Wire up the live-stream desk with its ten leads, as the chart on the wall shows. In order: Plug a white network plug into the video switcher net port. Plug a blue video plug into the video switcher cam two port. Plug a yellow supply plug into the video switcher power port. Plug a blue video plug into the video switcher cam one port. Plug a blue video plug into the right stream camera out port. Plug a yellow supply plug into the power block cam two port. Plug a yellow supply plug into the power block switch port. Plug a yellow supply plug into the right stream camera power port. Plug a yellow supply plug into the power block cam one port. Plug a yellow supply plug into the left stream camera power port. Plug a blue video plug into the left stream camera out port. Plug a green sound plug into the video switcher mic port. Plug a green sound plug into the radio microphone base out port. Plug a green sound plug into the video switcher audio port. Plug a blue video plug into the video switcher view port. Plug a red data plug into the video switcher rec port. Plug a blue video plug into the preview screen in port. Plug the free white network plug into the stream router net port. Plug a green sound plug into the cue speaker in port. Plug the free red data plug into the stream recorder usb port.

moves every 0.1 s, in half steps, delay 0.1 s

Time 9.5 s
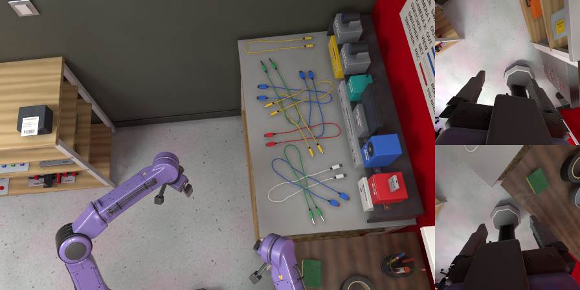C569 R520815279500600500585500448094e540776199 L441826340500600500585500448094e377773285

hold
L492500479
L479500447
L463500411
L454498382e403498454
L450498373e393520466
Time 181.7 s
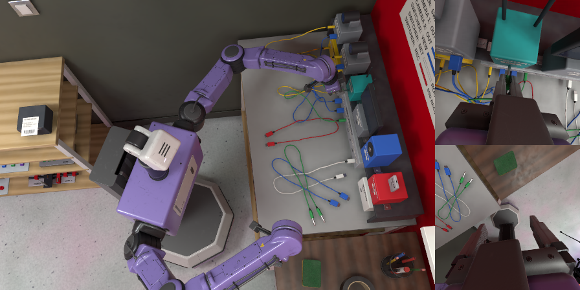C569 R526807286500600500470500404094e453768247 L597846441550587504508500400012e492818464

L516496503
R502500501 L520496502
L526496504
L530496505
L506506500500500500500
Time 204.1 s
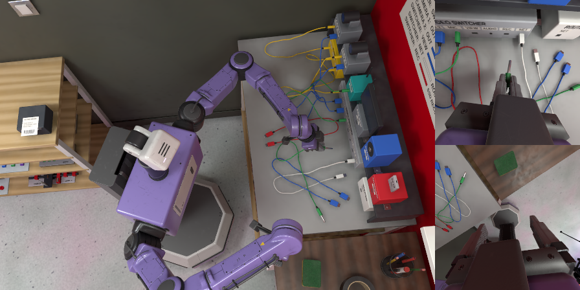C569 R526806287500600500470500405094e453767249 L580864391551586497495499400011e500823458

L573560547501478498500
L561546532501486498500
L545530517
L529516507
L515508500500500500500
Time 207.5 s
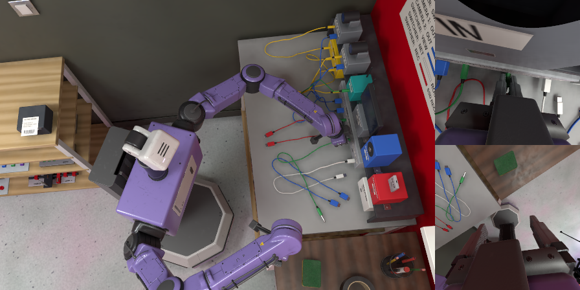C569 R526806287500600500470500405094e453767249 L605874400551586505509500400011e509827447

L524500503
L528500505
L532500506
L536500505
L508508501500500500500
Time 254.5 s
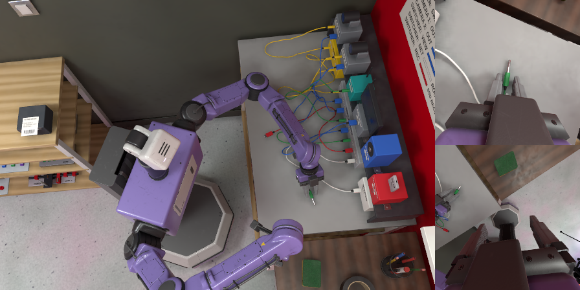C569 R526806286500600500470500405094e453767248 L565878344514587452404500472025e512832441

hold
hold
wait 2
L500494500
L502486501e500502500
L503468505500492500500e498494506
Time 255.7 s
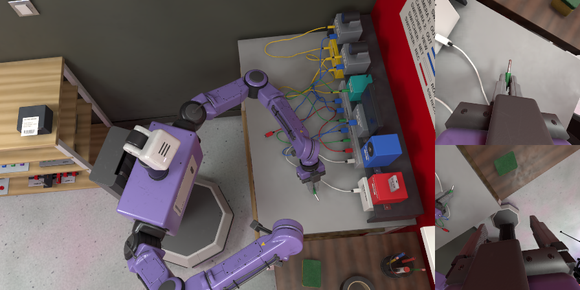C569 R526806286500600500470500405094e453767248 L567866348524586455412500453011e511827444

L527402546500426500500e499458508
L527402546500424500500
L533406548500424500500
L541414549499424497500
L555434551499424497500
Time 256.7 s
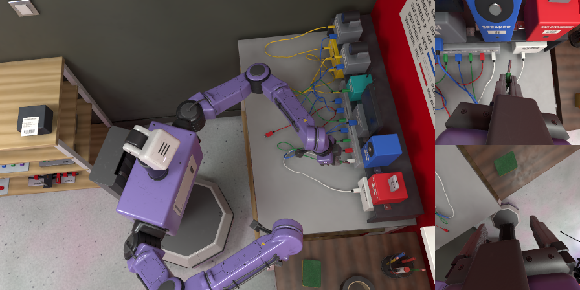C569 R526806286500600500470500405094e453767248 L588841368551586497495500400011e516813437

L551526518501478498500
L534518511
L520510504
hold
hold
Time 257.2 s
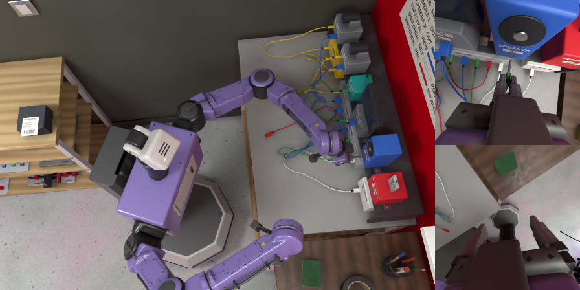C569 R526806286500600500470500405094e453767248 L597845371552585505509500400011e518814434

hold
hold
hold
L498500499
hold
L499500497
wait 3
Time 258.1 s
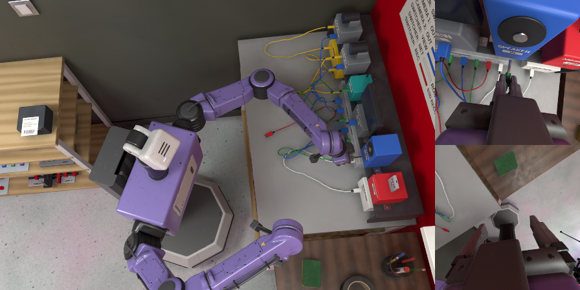C569 R526806286500600500470500405094e453767248 L597845371552585504508500400011e518814434

hold
L502500501
L506500502499498502500
L510500501
L515500500
L516500501e506508487
L516500503
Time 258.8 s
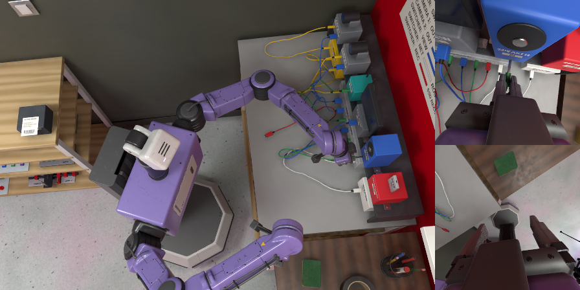C569 R526806286500600500470500405094e453767248 L599845371551586505509500400011e519814432

L514500502
L514498502
L514500502
L516500501
L516500501
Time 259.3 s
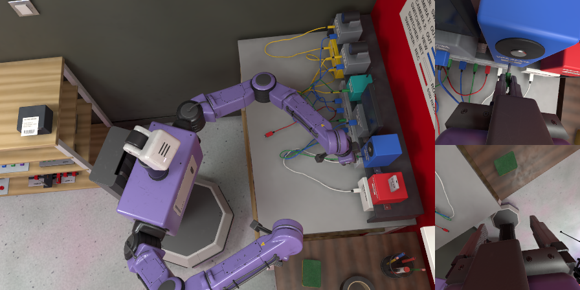C569 R526806286500600500470500405094e453767248 L602845372551586504509500400011e519815430

L516500503
L518500504
L520500502
L520500502
L520500502
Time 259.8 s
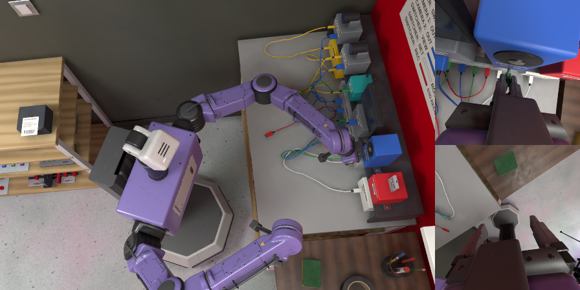C569 R526806286500600500470500405094e453767248 L604845372550586504509500400011e520815429

L524500503
L526502504
L526502504
L526502504
L526502504
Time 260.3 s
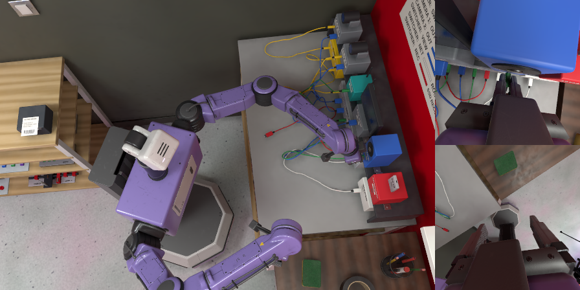C569 R526806287500600500470500405094e453767248 L607845372550587504509500400011e521814426

L526502504
L532502504
L536502505
L509508499500500500500
hold
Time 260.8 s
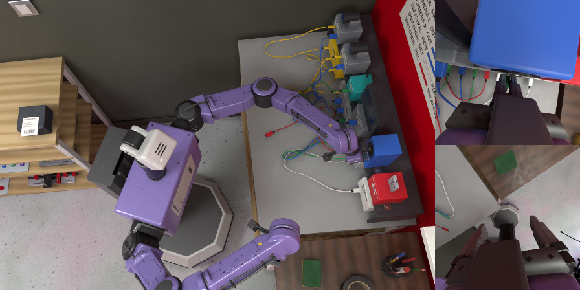C569 R525806287501600500470500405094e453767248 L608845372548588505509500400011e521814424

hold
hold
L507508498
hold
hold
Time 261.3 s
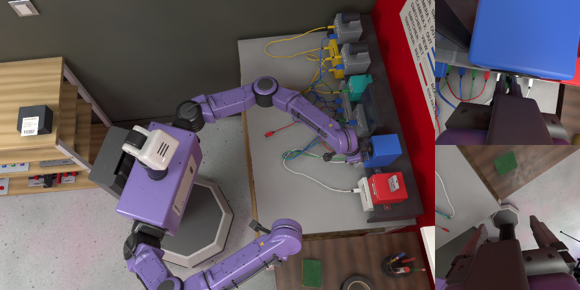C569 R526806287500600500470500405094e453767248 L608845372549587505509500400011e521813425

L504506499
L504504499498500499510
hold
L502502501
L496498501
L487492500
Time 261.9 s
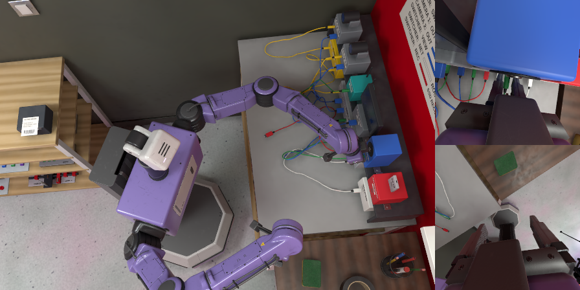C569 R526806286500600500470500405094e453767248 L608845372549587504509500400021e521814426

L467482498500502500500
L446474498500504500509
L420474500499514502500e475498557
L404482505499528502500e466506575
L391494513501548504500e451514594
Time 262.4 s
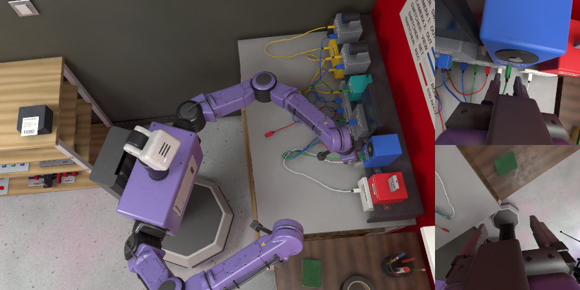C569 R526806286500600500470500405094e453768249 L599841372549587502505499400030e517813434

L386502522501562504500e441518601
L390510528501572504500
L400510531501578504500
L414512531503580503500
L426512533503580503500
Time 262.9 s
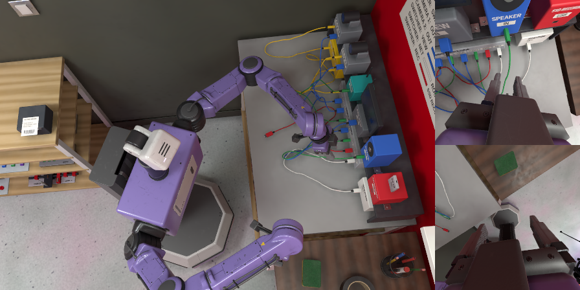C569 R526806287500600500470500405094e453767248 L577842377544588481461500408030e504816454

L437514534503580503500
L440512536503580505500
L440512537503580503500
L440512537501580503500
L440512537501580503500
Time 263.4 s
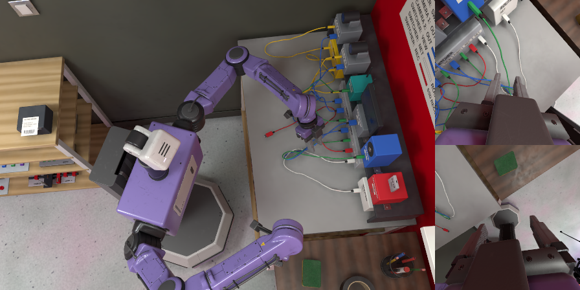C569 R526806287500600500470500405094e453767248 L566844383528589465421500438030e495817462

L439512539503580503500
L441512540504580501500
L440512542504580501500
L439512541504580501500
L438512543504580499500
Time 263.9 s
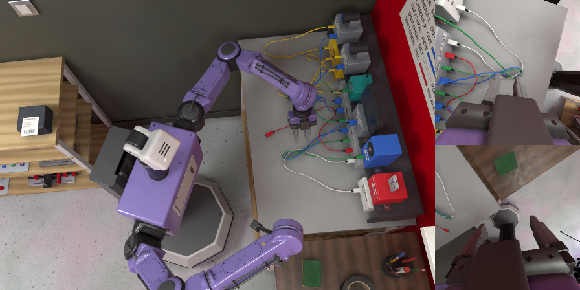C569 R526806286500600500470500405094e453767248 L552847392502590457400500496030e487817467

L438512543504580499500
L439512546504580499500
L439512546504578499500
L441514548504578499500
L441524548505578497500
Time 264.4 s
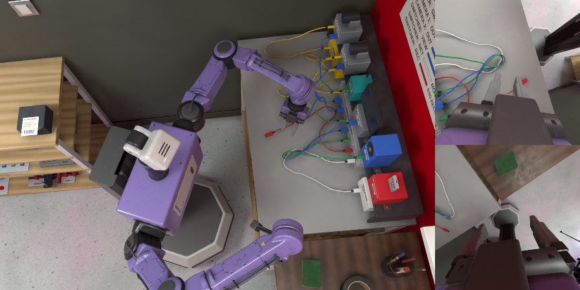C569 R526806286500600500470500405094e453767248 L540849401481591464413501549030e483816469

L442538549503580497500
L447560542503572499500
L456580534503562499500
L470580522503542499500
L482568509503526499500
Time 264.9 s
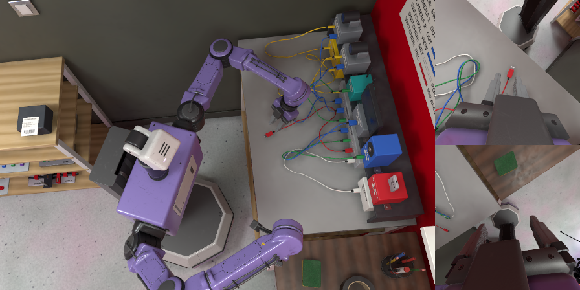C569 R526806286500600500470500405094e453767248 L530858409468592478445501584030e480817470

L493544502
L496522499500504500500
hold
L500502500
hold
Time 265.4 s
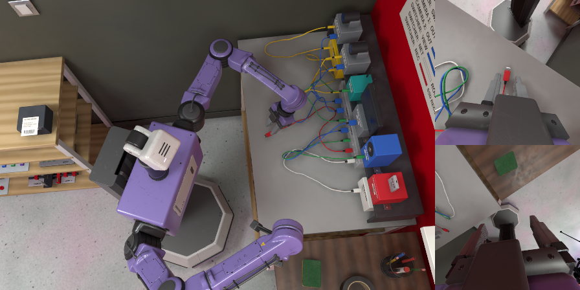C569 R526806286500600500470500405094e453767248 L527867410466593482455501589030e479817471

hold
Re504508493 L500508500499500504500
L498518499495502509500
L498536499493502517500
L498546499491504520500
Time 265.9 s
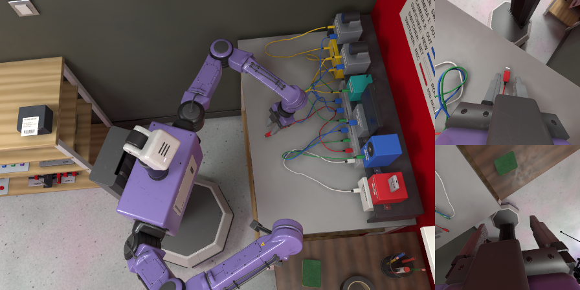C569 R526806286500600500470500405094e454768248 L527870410462591481456501590030e480818470

L500548500493502517500
L500544500494502511500
L500532500
L498522499
hold
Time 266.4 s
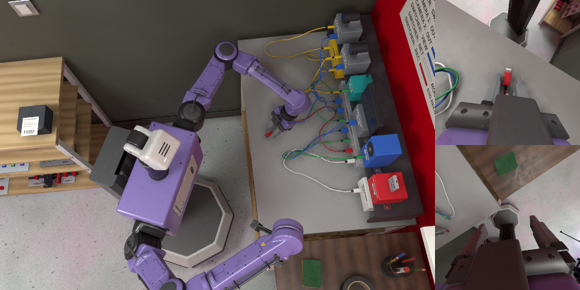C569 R526806286500600500470500405094e454768248 L527878410455587478457500590030e483819469

L500506500500500500470
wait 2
L500500500
L500498500
L500492500
L500480500
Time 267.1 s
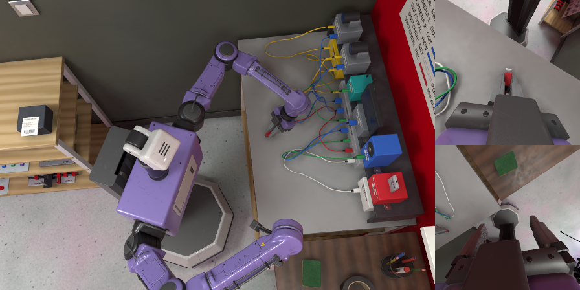C569 R526806286500600500470500405094e454768248 L527878410455586478457500590016e483819469

L499454502
L499428502
L502400501500496500500
L506384496502490501500
L517386480500476500500
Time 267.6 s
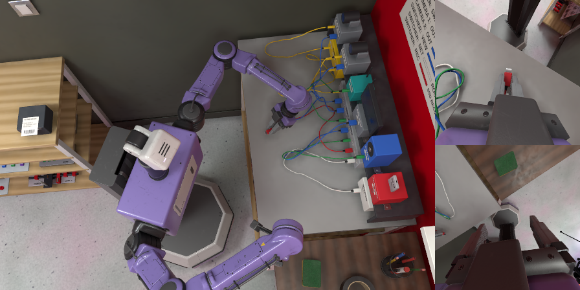C569 R526806286500600500470500405094e454768248 L527869411455587478456500590016e482818469

L529400463499462502500
L541426444499444502500
L551450432499434502500
L556470423499426502500
L560480423498424499500
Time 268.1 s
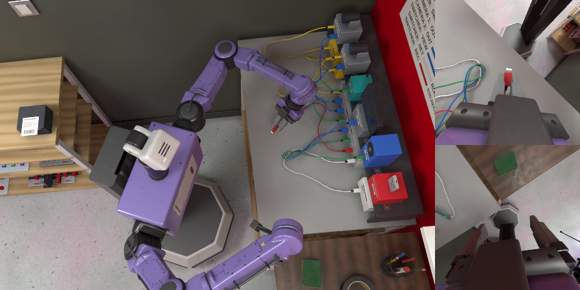C569 R526806286500600500470500405094e454768248 L533850403463587467433500574016e485816468

L560484423498422499500
L560486423498422499500
L560486423498422499500e522504490
L562486425499422497500
L562486425499422497500
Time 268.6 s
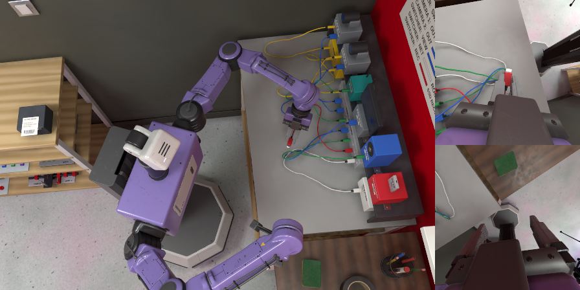C569 R526806287500600500470500405094e454768248 L546846386487586451403499524016e491816465

L563486428499422497500
L561486427497422497500
L561486427497422497500
L560486429499422497500
L560486429498422499500e556488451
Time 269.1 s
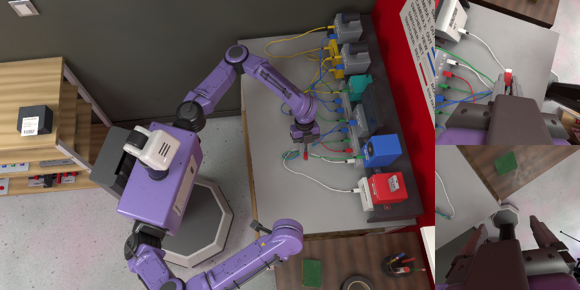C569 R526806287500600500470500405094e454768248 L559843371515586451405500470016e498814459

L560486431498422499500e558488445
L560486431499422497500
L560488431499422497500
L559486433499422497500
L563488434499424497500
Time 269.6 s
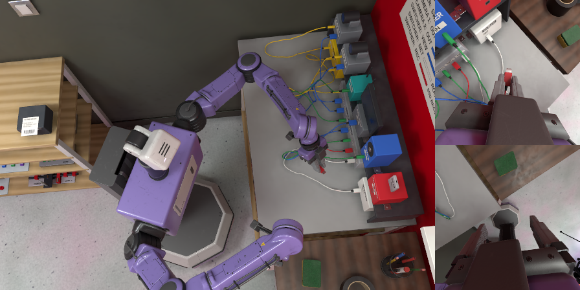C569 R526806287500600500470500405094e454768248 L570840359536586464431499428016e508811449

L567490435501424498500e556464392
L581494438501426498500e552466378
L594500442501428498500e548474364
L606510450501432496500e539484359
L608522457501440496500e531498359
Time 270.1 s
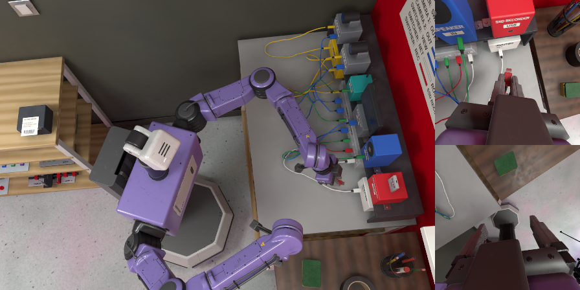C569 R526806286500600500470500405094e454768248 L585839345549586487477499403016e519804426

L598530470501454496500
L579530481501470498500
L557524493501484498500
L536516499
hold
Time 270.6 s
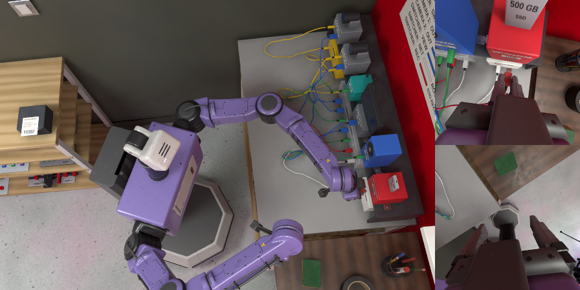C569 R526806286500600500470500405094e454768248 L604844339551586504508500400016e523804402

hold
hold
L502500501
hold
hold
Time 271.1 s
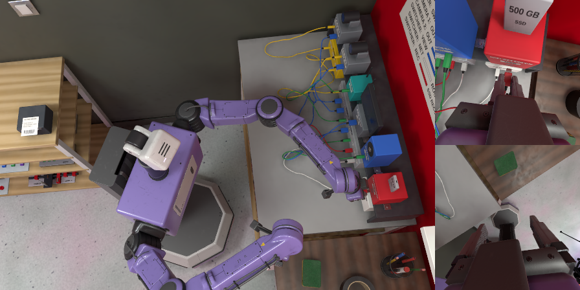C569 R526806286500600500470500405094e454768248 L605844339552585504509500400016e523805401

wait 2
L504500501
L510500503
L514500502
L514500502
L515500500
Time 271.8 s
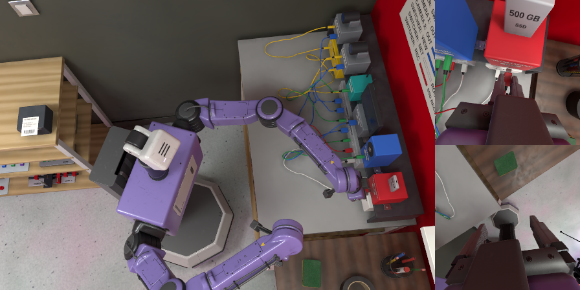C569 R526806286500600500470500405094e454768248 L607844339552585505509500400016e523805400

L515500500
L516500501
L518500502
L522500503
L524500503
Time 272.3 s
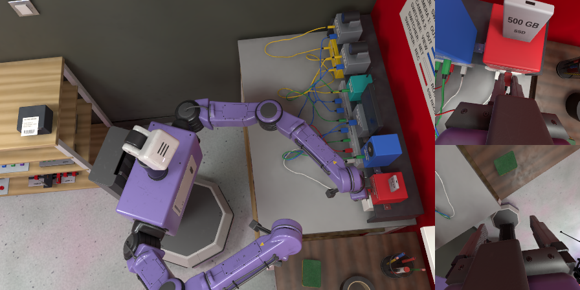C569 R526806287500600500470500405094e454768248 L609844340551586505509500400016e523806397

L526500504
L527500502
L528500503
L534500505
L538500506
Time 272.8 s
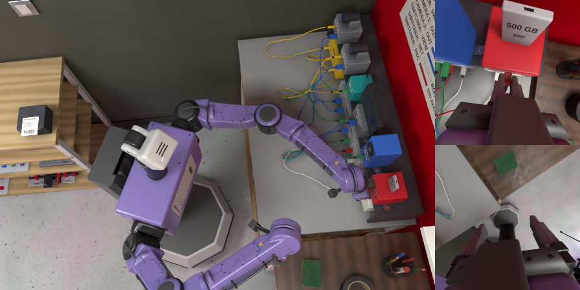C569 R525806287501600500470500405094e454768248 L610844340549587505508500400016e523806393

L509508499500500500500
hold
hold
hold
hold
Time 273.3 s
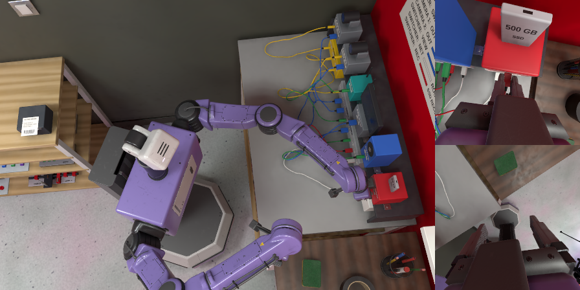C569 R526806287500600500470500405094e454768248 L610844340549587505508501400016e523805394

hold
L507508498
L504506499498500499511
hold
hold
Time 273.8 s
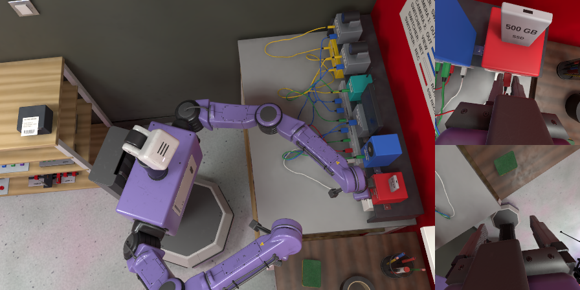C569 R526806286500600500470500405094e454768248 L611845339549587504509500400027e523805394

hold
L496496501
L492492499
L485488500
L467482498
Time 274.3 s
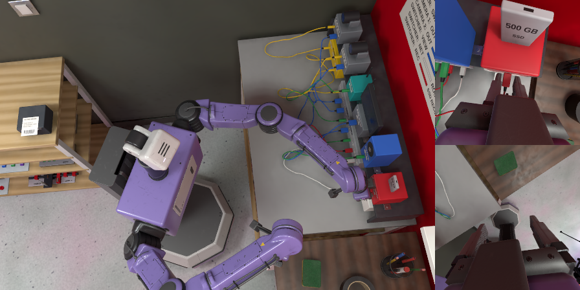C569 R526806286500600500470500405094e454768248 L610844339549587504509500400027e523805396

L445474501500500500503
L422472515501500498500e496476578
L406474533501500496500e491478600
L394480556500500494500e483482625
L389486578501500492500e471482636
